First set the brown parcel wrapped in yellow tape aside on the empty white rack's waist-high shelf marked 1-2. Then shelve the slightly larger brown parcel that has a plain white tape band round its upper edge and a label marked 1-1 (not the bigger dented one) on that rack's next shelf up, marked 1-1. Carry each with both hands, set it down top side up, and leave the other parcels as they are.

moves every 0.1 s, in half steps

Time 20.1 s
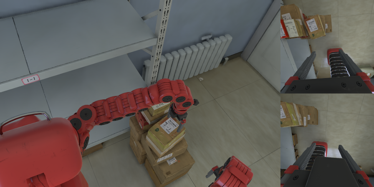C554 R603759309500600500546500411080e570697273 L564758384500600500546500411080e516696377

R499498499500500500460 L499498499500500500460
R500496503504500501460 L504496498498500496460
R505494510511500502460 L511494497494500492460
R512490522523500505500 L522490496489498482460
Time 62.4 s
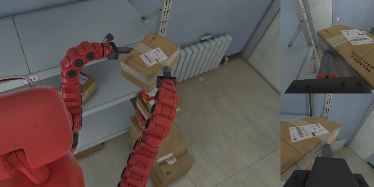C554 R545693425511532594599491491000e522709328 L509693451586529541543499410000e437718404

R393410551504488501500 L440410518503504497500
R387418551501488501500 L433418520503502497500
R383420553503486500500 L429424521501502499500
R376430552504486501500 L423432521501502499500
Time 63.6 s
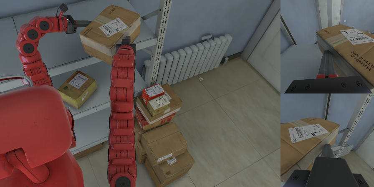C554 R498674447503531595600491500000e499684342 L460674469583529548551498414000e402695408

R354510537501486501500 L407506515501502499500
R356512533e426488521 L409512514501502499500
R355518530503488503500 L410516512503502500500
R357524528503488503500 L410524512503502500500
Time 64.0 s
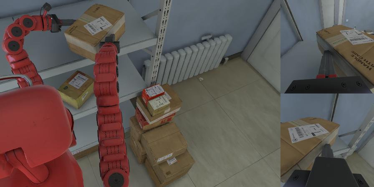C554 R483677453501531595600491502000e487682345 L444677473582529550553498415000e391693405

R358530527 L414528510
R366532524501488501500 L424534509501504499500
R378536518 L434536507
R394536514 L449538502501504499500
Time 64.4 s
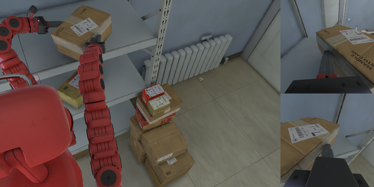C554 R465684458500531595599490504000e477683347 L425684477581528551554498416000e383692403

R408536508 L466538499
R425532504 L484534496
R438528502 L497526494
R450516501 L510516493
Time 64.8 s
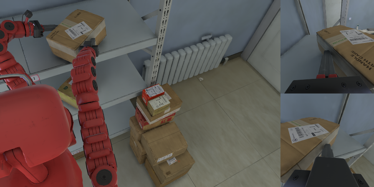C554 R458690459499532595599491504000e471686347 L419690478580528552555498417000e380694402

hold
R463496499
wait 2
R466492499
R466496499 L524496489
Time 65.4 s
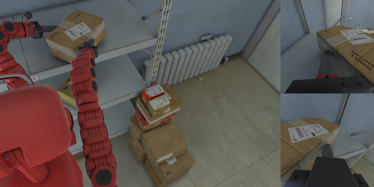C554 R458692459499532595599491504000e470687347 L418692479580529553555499417000e380695401

R466502499 L524502489
R466506499 L525506488
R466506499 L525508488
R466506499 L525508488
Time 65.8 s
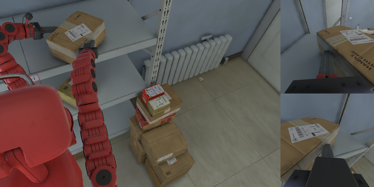C554 R458694459499532595600491504000e470688347 L418694479580529553555499417000e380696401

R466504499 L524508489
R466504499 L522508488
R466504499 L522510488
R466506499 L524510486
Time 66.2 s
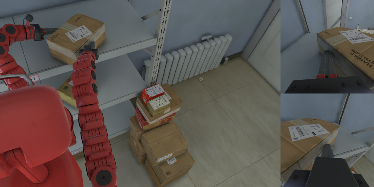C554 R458696459499532595600491504000e470690347 L418696479580529553555499417000e380698401

R466506499 L525510488
R500496494500500500500 L500496494500500500500
hold
hold
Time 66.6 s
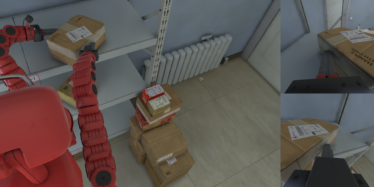C554 R458697458500532595600491503000e470691347 L417696479579528554557499418000e380699401

hold
hold
hold
R498496496 L498496496
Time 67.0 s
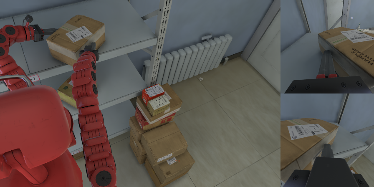C554 R459697458500532595600491503000e470691347 L417696479579528554557499418000e380699401

R505496491 L492496500
R512496481500494500500 L483492501
R516498468500488500500 L476486500
R503498443500476500500 L476468491
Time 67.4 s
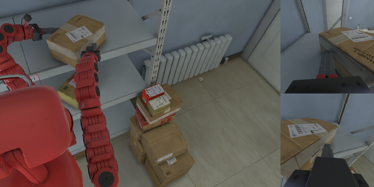C554 R460697456497532595599491506000e473694346 L415696480580528553555499417000e379695402

R483498419500466500500 L480448484
R454496403500460500500 L491422475
R435490402501460501500 L497404468
R435492432501468501500e496518469 L510396457e488452486
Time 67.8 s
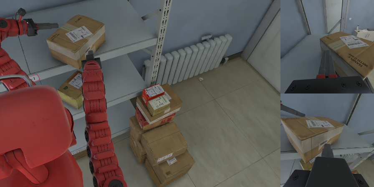C554 R455697443479532592596491525000e476702338 L413685477580528553555499417000e377687400

R445494471500476500500e501504487 L519398447e487462482
R449498511e511476518 L531412436
R446498532 L540428430
R444498543 L547448426
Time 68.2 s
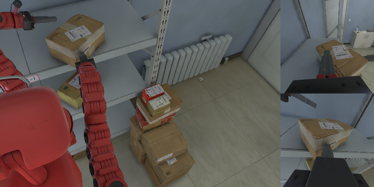C554 R446697442470532590593491535000e476700338 L417670468579529554556499417000e376683397

R440498548 L546464423
R435500549 L542480428
R438498549 L538488432
R449496540 L532494442
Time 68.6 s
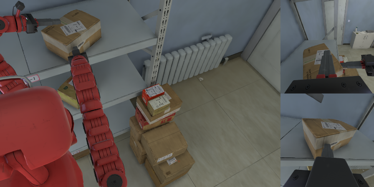C554 R436697450469532590593491535000e474690344 L425666457579529554557499418000e376686392

R463496528e471452522 L525496455
R481496515e476472514 L516498471
Re485486508
hold
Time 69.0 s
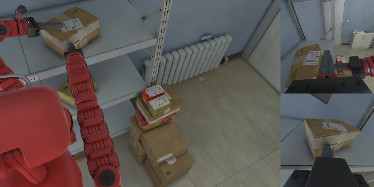C554 R432697455469532589593491535000e470684347 L428666452579529554556499417000e376688390

hold
hold
L498498496
hold
hold
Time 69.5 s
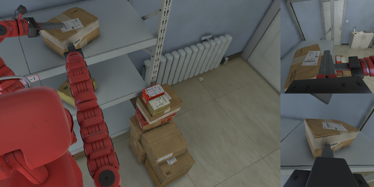C554 R432697455469532590593491535000e470684347 L428666451580529553556499417000e375688390

L498498493
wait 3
L498498496
hold
hold
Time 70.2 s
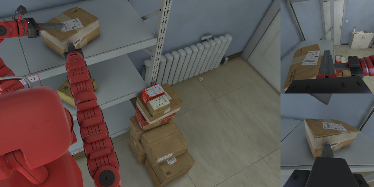C554 R432697455469532590593491535000e470684347 L428666451580529553555499417000e375688390

R511498485500502500500 L515498489500502500500
R527498473500504500500 L535498480500506500500
R555498458500508500500 L563498471500508500500
R577492449503510500540 L585496461500512500540
